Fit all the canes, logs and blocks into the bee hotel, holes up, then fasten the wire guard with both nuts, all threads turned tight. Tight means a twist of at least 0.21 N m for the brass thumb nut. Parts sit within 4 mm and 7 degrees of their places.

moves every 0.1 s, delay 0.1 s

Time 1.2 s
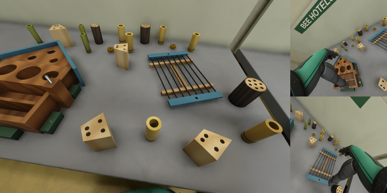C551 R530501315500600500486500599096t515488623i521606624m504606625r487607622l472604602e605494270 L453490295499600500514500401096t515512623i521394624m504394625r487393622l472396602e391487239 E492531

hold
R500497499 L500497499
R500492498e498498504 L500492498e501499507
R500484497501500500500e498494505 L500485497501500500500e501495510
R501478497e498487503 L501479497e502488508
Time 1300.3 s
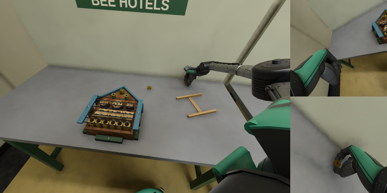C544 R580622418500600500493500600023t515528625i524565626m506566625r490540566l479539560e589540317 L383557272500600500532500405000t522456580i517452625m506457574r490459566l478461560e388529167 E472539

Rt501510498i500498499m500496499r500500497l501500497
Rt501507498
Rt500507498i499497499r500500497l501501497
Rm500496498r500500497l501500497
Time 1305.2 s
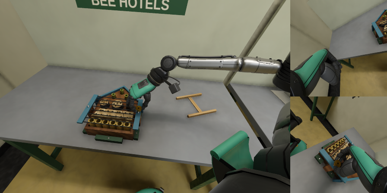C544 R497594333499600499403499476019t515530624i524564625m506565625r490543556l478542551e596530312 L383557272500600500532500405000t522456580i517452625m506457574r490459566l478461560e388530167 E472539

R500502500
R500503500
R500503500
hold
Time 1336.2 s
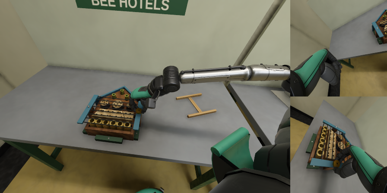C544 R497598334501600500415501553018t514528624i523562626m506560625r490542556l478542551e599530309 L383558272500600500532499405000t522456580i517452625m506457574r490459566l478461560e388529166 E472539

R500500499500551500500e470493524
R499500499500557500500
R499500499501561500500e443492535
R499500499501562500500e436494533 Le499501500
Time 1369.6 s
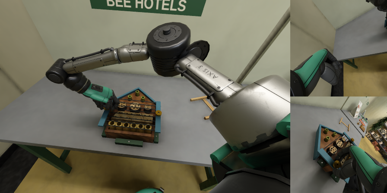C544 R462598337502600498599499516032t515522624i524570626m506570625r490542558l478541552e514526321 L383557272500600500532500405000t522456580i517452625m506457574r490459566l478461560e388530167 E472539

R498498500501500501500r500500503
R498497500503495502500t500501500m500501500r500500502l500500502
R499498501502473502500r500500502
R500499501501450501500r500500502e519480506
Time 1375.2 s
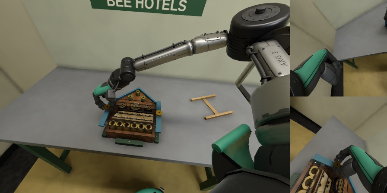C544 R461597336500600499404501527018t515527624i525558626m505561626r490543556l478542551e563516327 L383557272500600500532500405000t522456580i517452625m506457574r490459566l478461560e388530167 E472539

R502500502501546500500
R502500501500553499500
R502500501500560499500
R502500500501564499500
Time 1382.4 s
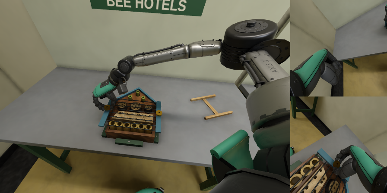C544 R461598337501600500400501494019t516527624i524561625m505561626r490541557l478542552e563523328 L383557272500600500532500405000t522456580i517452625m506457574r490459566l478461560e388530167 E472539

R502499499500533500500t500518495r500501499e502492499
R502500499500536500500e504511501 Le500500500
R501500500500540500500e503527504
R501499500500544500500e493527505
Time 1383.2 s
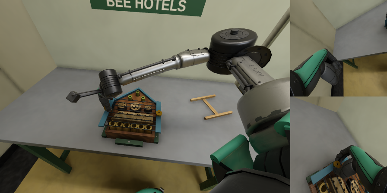C544 R461598337499600499461500592019t515526624i523560625m505560625r490542556l478542551e556528329 L383557272500600500532500405000t522456580i517452625m506457574r490459566l478461560e388530167 E472539

R500500499500565499500e441504497
R500500499499565499500e444507493
R500500498499564498500e447495488
R499500498499564498500t502515496i499494498m500490496r500501500e449487484
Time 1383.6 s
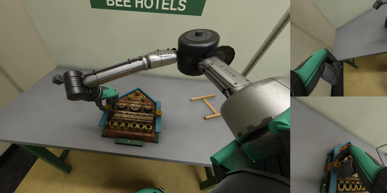C544 R461597337499600500548501588019t514526624i523559625m505560625r490542556l478542551e534529328 L383557272500600500532500405000t522456580i517452625m506457574r490459566l478461560e388530167 E472539

R499500498499564499500t501505499i500498500m500497499r500501500e457492484
R498500498499560500500t501499500i500501500m500501500r500499500e467498486
R498500498499539500500t501498500i500501500r500499500
R498500499499516500500t501497500i500502499m500500499
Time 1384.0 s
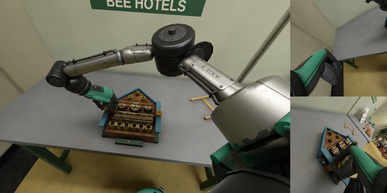C544 R461598338499600501597500522022t514526624i524561625m505564626r490542556l478542551e517526323 L383557272500600500532500405000t522456580i517452625m506457574r490459566l478461560e388530167 E472539

R499500498t500497500i500502500m500500499
Rt500494500i500507500m500505499r500500501l500499501
Rt501497500i499509500m501507499r500498503l500500503
Rt501500500i499509500r500499506l500499504
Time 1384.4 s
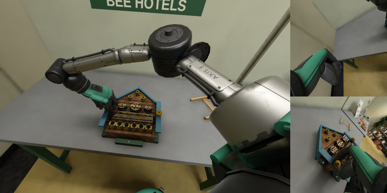C544 R461597337499600500599500516031t514521624i524566625m505567625r490542557l478542552e515527322 L383557272500600500532500405000t522456580i517452625m506457574r490459566l478461560e388530167 E472539

Ri500504500m501503500l501498506
Ri501500500r500500503l501497504
R500499499500496500500r500500502l500499502
R500499499500475500500r500500502l500500502e506489502
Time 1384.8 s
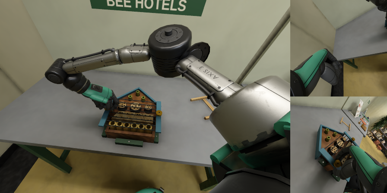C544 R461598337500600500599500517035t515522624i524572625m506572625r490540562l479539558e515527322 L383557272500600500532500405000t522456580i517452625m506457574r490459566l478461560e388530167 E472539

R500499500501452500500m500499500r500500502
R501499500501440500500r500500502e525475507
R501500500500437500500r500500502
R501499500500437500500
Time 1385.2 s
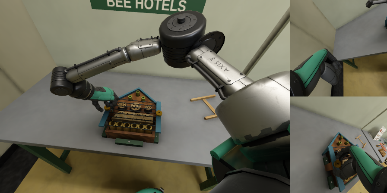C544 R461598337500600500568500574034t515522624i524571625m506571625r490540565l478540559e521521324 L383557272500600500532500405000t522456580i517452625m506457574r490459566l478461560e388530167 E472539

R500499500501437500500l501499500e545482506
R500499499501437500500
R500500499500436500500e552490503
R501499500500436500500
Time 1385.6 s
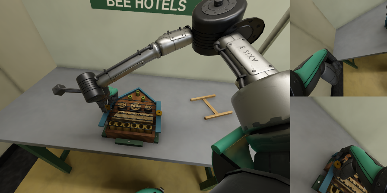C544 R461598337500600500485500599034t515522624i524571625m506571625r490540566l479539559e538513327 L383557272500600500532500405000t522456580i517452625m506457574r490459566l478461560e388530167 E472539

R501499500500439500500e548497498
R501499500500448501500
R500500500500459501500e518490495
R500500501500465501500
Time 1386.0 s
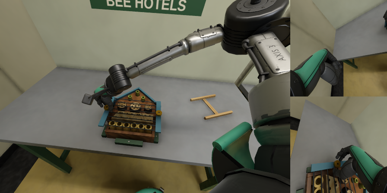C544 R461598336501600500418501558034t515522624i524571625m506571625r490540566l479539559e557512326 L383557272500600500532500405000t522456580i517452625m506457574r490459566l478461560e388530167 E472539

R499499501500467500500
R500499502500469500500e510511502
R500499502500471501500e515533507
R501501501500471500500e515545508
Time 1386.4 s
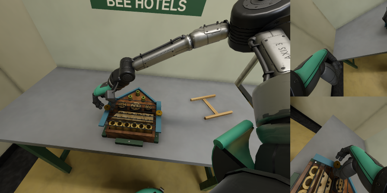C544 R461597336501600500401501516034t515522624i524571625m506571625r490540566l479539559e559510325 L383557272500600500532500405000t522456580i517452625m506457574r490459566l478461560e388530167 E472539

R501500500500470500500
R501501499500464500500
R500499500500458501500
R500500499500451500500
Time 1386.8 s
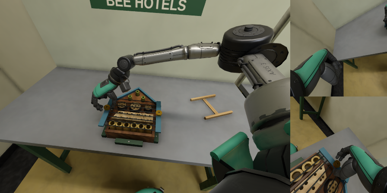C544 R461597336501600500404501471034t515522624i524571625m506571625r490540566l479539559e562525328 L383557272500600500532500405000t522456580i517452625m506457574r490459566l478461560e388530167 E472539

R500500499500445500500e459518505
R500500499500439500500
R500500499501436500500e440508498
R500501499501436500500
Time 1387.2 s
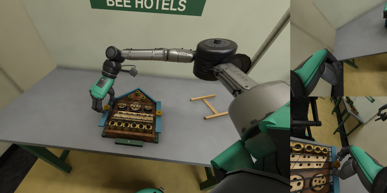C544 R462597336500600500453500412034t515522624i524571625m506571625r490540566l479539559e548534330 L383557272500600500532500405000t522456580i517452625m506457574r490459566l478461560e388530167 E472539

R500500499501436500500e438499488
R500500499501443499500t500503500i500497500m500496500
R500499500501465499500t500504500i500496500m500495500
Rm500495500
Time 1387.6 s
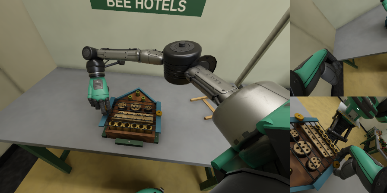C544 R461598336499600499533499406031t515523624i524570625m506569625r490540566l479539559e525535326 L383557272500600500532500405000t522456580i517452625m506457574r490459566l478461560e388530167 E472539

Rt500499500i500496500m500495500
Ri500496500m500495500
Ri500496500m500495500
R500499500i500496500m500495500
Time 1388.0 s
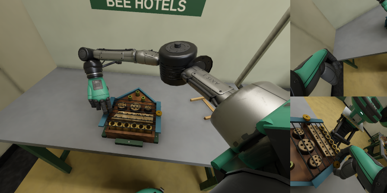C544 R462598336500600499537499407026t515523624i524565625m506563625r490540566l479539559e522535325 L383557272500600500532500405000t522456580i517452625m506457574r490459566l478461560e388530167 E472539

Ri500496500m500495500
Ri500496500m500500499
Ri500496500m500501499
Rt500502500i499500500m500497499
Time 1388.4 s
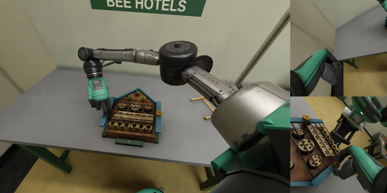C544 R462598336500600500537500407024t515522624i524561625m506561626r490540566l479539559e522535325 L383557272500600500532500405000t522456580i517452625m506457574r490459566l478461560e388530167 E472539

Rt501511498i499497498m500493498r500500498l500501499
Rt501515497i498494498m500491497r500500497l500500497
Rt501513497
R500500500500507500500t501514497m499491496r500500497l501500497
R500500501500529500500i499494498r500500497e523500508
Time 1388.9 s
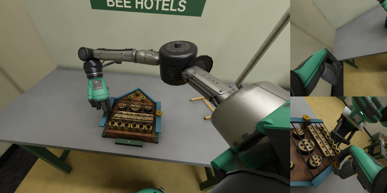C544 R462598336500600500537500407020t515525624i524560625m507560626r490540563l479539557e522535325 L383557272500600500532500405000t522456580i517452625m506457574r490459566l478461560e388530167 E472539

R500500501500551500500l501501498
R500500501500562500500t501515496i499493497m500490496r500500497l500500498e559498512
R500499501500564500500t502517496i498491497m500489496l500500498
R501499502500565500500t502519495m500488495r500501497l500500498e563491503
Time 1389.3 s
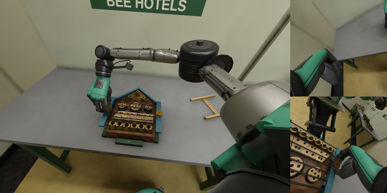C544 R461598336501600501469501405019t514526624i524560625m506560625r490540560l479539554e537535329 L383557272500600500532500405000t522456580i517452625m506457574r490459566l478461560e388530167 E472539

R501499502499563501500t503519495i498490497l500501498
R501499501499557502500t503518495e545483496
R501499501500551501500r499501498l500501499e531472494
R501499500500545501500
